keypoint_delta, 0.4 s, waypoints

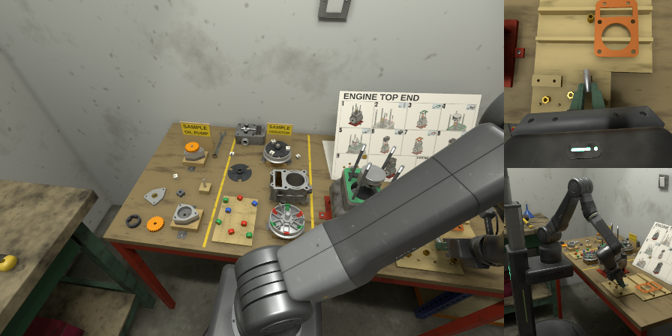R 549 656 324, 1 87 50, 100 0 -2, 13. Base. Head 9 46. Camera 1517, 0 72 70, 100 0 0

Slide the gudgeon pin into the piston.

R436349483520500500494500499 B500500500 E499499
